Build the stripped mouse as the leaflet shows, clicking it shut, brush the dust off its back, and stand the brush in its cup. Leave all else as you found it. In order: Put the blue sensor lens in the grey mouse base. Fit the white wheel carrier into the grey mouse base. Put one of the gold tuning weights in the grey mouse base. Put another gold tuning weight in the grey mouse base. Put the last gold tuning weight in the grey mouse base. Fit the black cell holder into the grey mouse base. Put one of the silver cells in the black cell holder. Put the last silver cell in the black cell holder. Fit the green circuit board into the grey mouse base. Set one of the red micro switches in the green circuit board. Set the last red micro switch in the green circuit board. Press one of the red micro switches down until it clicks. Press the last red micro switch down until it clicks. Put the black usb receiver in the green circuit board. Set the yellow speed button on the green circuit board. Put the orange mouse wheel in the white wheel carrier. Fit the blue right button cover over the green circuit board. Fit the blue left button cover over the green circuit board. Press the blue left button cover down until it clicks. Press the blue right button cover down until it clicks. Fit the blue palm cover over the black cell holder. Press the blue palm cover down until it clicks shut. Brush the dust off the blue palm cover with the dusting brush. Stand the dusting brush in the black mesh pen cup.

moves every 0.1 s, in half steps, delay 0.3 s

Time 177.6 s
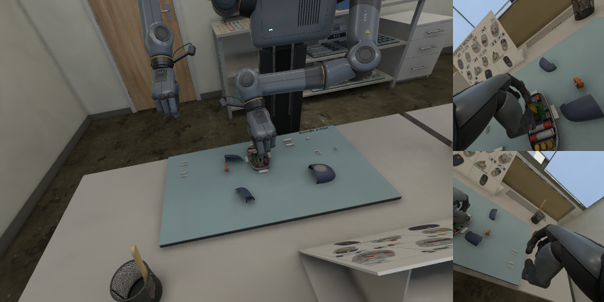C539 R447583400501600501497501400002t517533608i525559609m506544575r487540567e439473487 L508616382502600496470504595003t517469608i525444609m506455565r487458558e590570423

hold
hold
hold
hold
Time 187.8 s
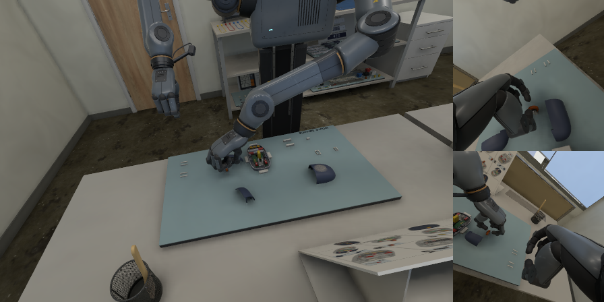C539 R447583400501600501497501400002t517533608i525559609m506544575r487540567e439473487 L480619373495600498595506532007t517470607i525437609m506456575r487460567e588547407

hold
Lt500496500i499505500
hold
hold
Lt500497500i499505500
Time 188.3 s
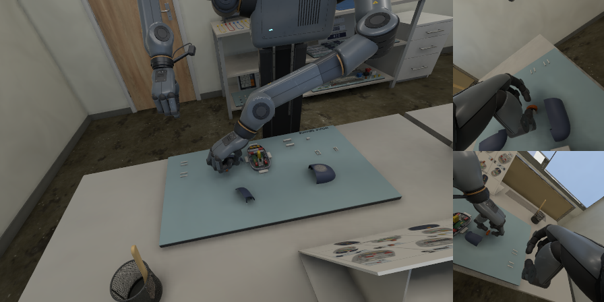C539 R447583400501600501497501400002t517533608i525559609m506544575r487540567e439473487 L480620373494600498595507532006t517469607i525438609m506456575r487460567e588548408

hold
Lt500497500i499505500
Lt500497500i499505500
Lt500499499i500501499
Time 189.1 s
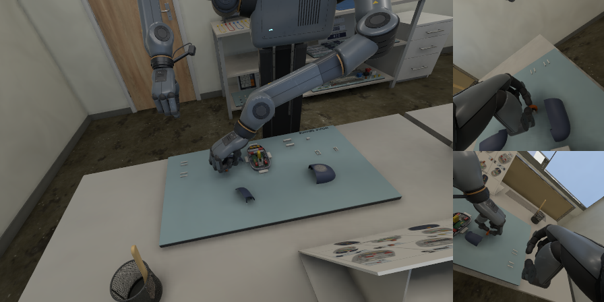C539 R447583400501600501497501400002t517533608i525559609m506544575r487540567e439473487 L480620373494600498595507532000t517465608i524447609m506456575r487460567e588548408

L506476500m500500497r500500497
L511464500m500500497r500500497
L535460501m500500497r500500497
L569464507
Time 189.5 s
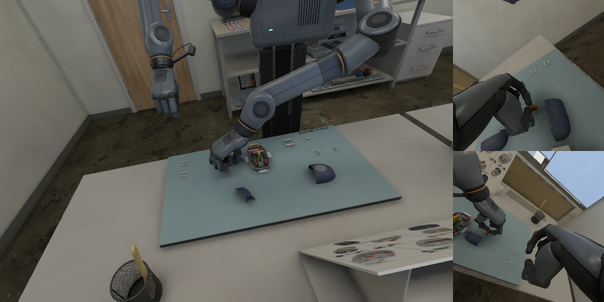C539 R447583400501600501497501400002t517533608i525559609m506544575r487540567e439473487 L480618373494600498595507532000t517464607i524447609m506456571r487460563e589547408

L595472509501500499500m500500497r500499498e599480485
L602482511e602480494
L588494508e583486501
L559508505
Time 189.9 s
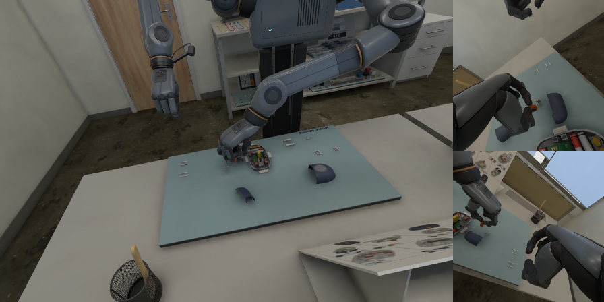C539 R447583400501600501497501400002t517533608i525559609m506544575r487540567e439473487 L491611374494600498595507532000t517464608i524447609m506456567r487460559e599545405

L531514503
L513514501
L501510501
L500506500
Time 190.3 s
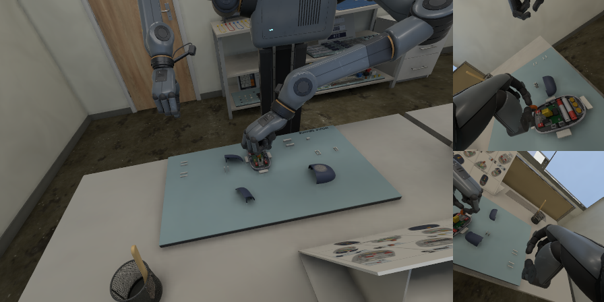C539 R447583400501600501497501400002t517533608i525559609m506544575r487540567e439473487 L507610376494600498595506532000t517464608i524447609m506456565r487459558e617542405

Lm500499500r500499499
hold
hold
L500500500500500494500
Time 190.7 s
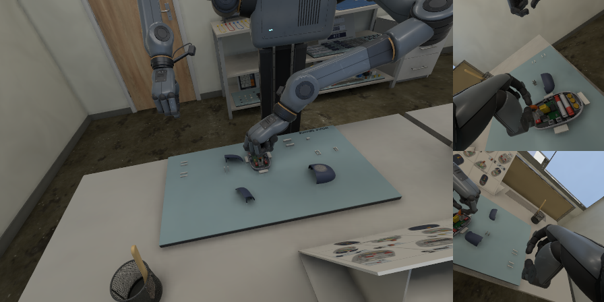C539 R447583400501600501497501400002t517533608i525559609m506544575r487540567e439473487 L507612376494600498595506532000t517464608i524447609m506456565r487459558e618543405

L501502501500500489500
L500510503
L499518501
L500522500
L500520500
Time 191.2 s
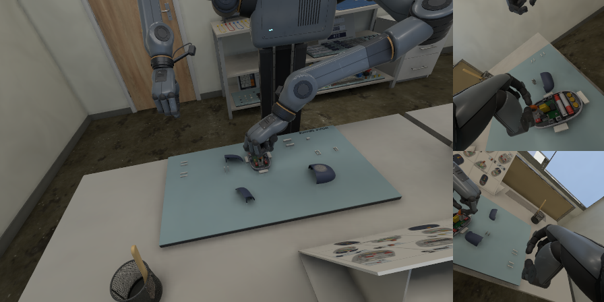C539 R447583400501600501497501400002t517533608i525559609m506544575r487540567e439473487 L508612376498600498595502532000t517464608i524447609m506455565r487458558e616542405

L500514500
hold
L500502500
hold
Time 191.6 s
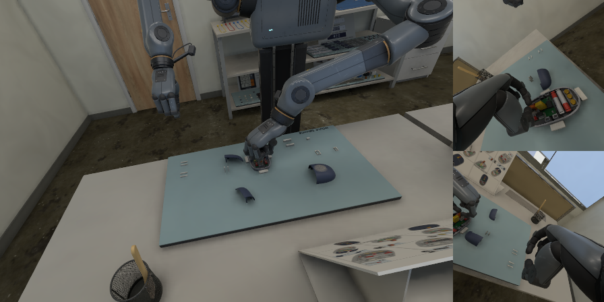C539 R447583400501600501497501400002t517533608i525559609m506544575r487540567e439473487 L508616376499600499595501532000t517464608i524447609m506455565r487458558e615544405

hold
Lt500498500i500502499
Lt500500501i500501500
Lt500501500i500499500
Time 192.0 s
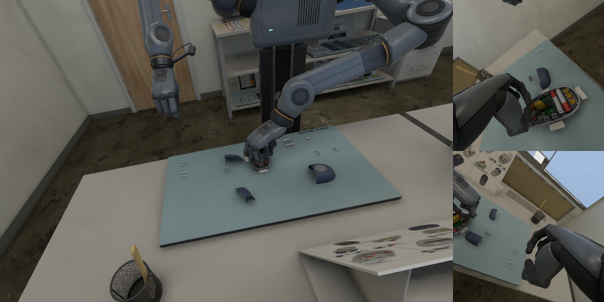C539 R447583400501600501497501400002t517533608i525559609m506544575r487540567e439473487 L507617376499600498595501532000t517464607i524447609m506455565r487458558e615544405

Lt500502500i500498500
Lt500503500i500497500
Lt500504500i500496500
Li500494500m500500502r500501502
Lt500501500m500501505r500501505
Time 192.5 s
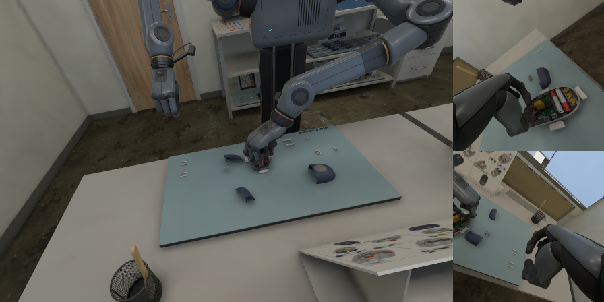C539 R447583400501600501497501400002t517533608i525559609m506544575r487540567e439473487 L507617376499600498595501532000t517465608i525446609m506455565r487458558e615544405

Lt500499500m500501507r500501505
Lm500500506r500501506
L504486499500498500500m500500504r500501505
L513466496m500500503
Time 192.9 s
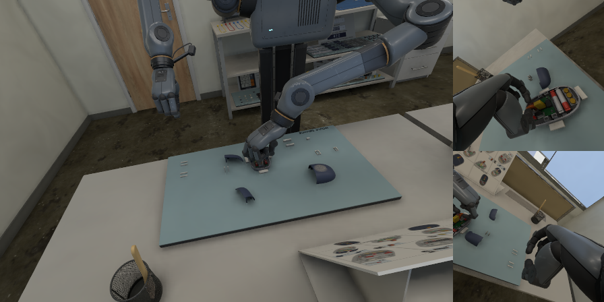C539 R447583400501600501497501400002t517533608i525559609m506544575r487540567e439473487 L508617376499600498595501532004t517469608i525441609m506456567r487459559e615544405

L532452490500494500500
L559448483500488500500
L582454477500482500500e572466509
L590460474501482499500
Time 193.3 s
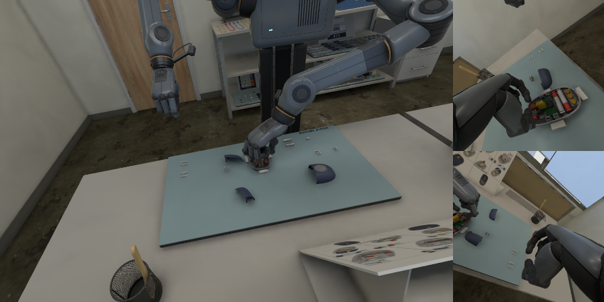C539 R447583400501600501497501400002t517533608i525559609m506544575r487540567e439473487 L509614376499600498594501533003t517467608i525440609m506456574r487460566e617543405

L595468473501482499500
L595472473501482499500
L595476473501482499500
L595480473501484499500
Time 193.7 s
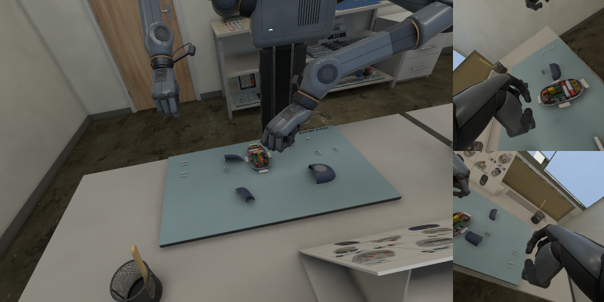C539 R447583400501600501497501400002t517533608i525559609m506544575r487540567e439473487 L524604372499600498590501543003t517467608i525440609m506456575r487460566e631536407

L596482471500484500500
L599484471500484500500e557464539
L599490471501484499500
L600492470500486497500
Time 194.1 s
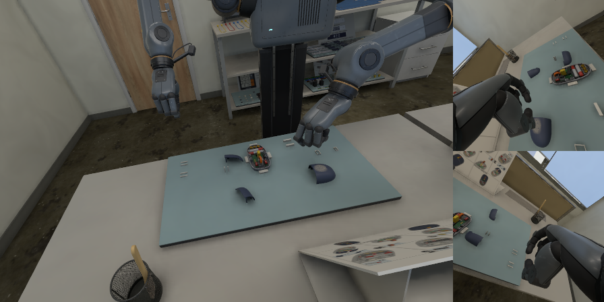C539 R447583400501600501497501400002t517533608i525559609m506544575r487540567e439473487 L545598366500600499584501555003t517467608i525440609m506456575r487460566e646530414

L597496473501488499500
L595500473500490500500
L580504475500494500500
L556506483
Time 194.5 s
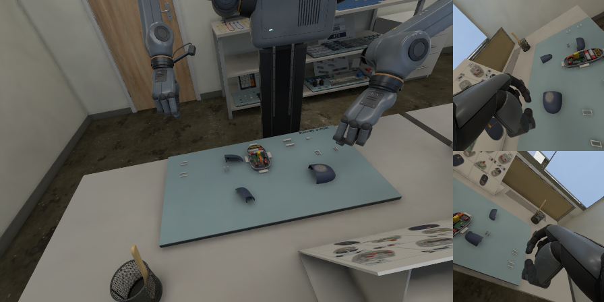C539 R447583400501600501497501400002t517533608i525559609m506544575r487540567e439473487 L566596360500600498577501564003t517467608i525440609m506456575r487460566e658523423

L534506488501498499500
L518504493
L508502497
hold
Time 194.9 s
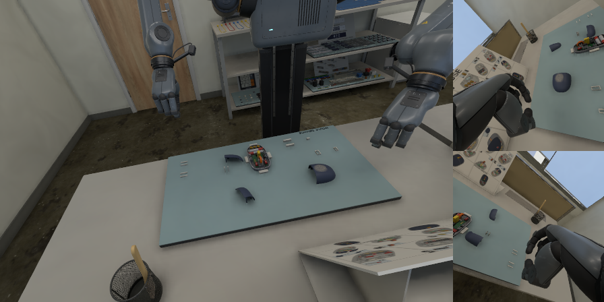C539 R447583400501600501497501400002t517533608i525559609m506544575r487540567e439473487 L583596355500600499574501567003t517467608i525440609m506456575r487460566e663519430

L501500501
hold
hold
hold
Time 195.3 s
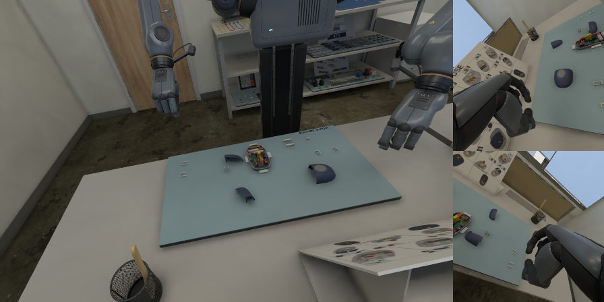C539 R447583400501600501497501400002t517533608i525559609m506544575r487540567e439473487 L586597354501600499573500568003t517467608i525440609m506456575r487460566e664519431

hold
R503500497
R507498493499498499500
R513496490497498497500
R517494486496498496500
R521494481496498496500e489514500
R525494477497496494500e486516497
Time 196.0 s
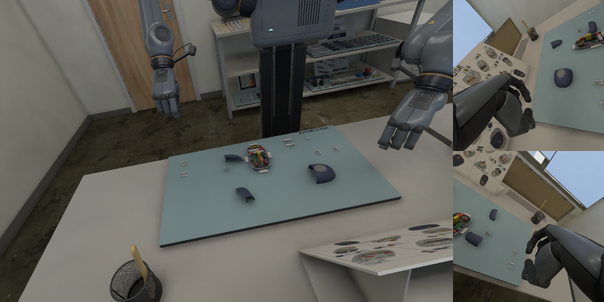C539 R448583399501600501497501400002t517533608i525559609m506544575r487540567e439473487 L586597354501600499573500568003t517467608i525440609m506456575r487460566e664519431

R528496474496496493500e484518496
R530494473496498493500e483522494
R530494470496498493500e480526494
R528498466496498493500e476534490
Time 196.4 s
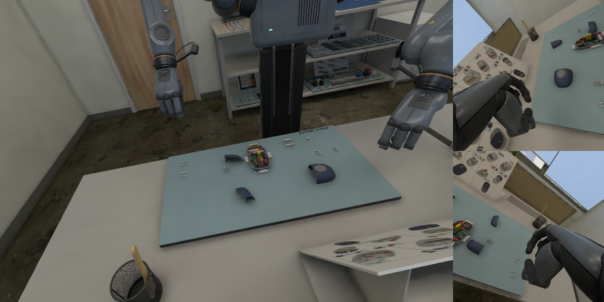C539 R452581395505600498499498400002t517533608i525559609m506544575r487540567e437475486 L586597354501600499573500568003t517467608i525440609m506456575r487460566e664519431

R521502459496502493500e470546485
R510510445499510493500e463562475
R491518432501518496500e460576463
R475528425503524497500
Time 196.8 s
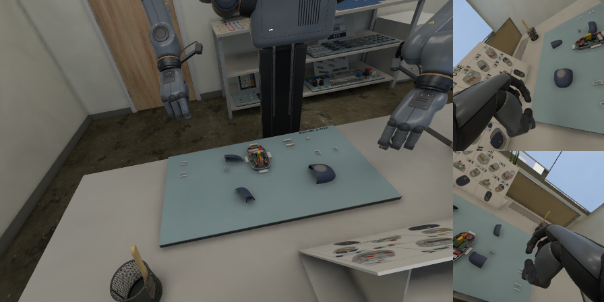C539 R459580388511599495501495400002t517533608i525559609m506544575r487540567e433481485 L586597354501600499573500568003t517467608i525440609m506456575r487460566e664519431

R468534421506530500500
R470540420510534501500e480590432
R478544420511534503500e491584424
R494548424516530504500e504578414
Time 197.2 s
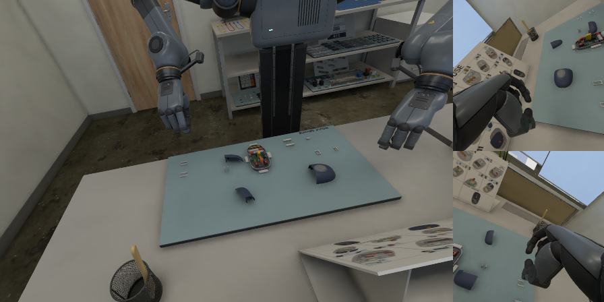C539 R458584375514599494489496401002t517533608i525559609m506544575r487540567e425496477 L586597354501600499573500568003t517467608i525440609m506456575r487460566e664519431

R508550432520528506500e516574407
R525546438521524507500e528566406
R541542445521522510500e540560402
R553536452524518513500e553552398
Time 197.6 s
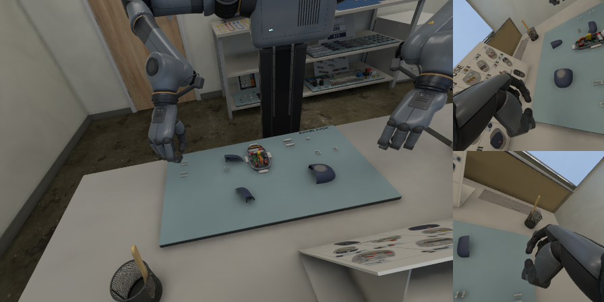C539 R454594359513599501467506406002t517533608i525559609m506544575r487540567e423515461 L586597354501600499573500568003t517467608i525440609m506456575r487460566e664519431

R565526457526516514500e563536399
R572518467527514515500
R573510477526514517500
R572504487524516518500e579512423
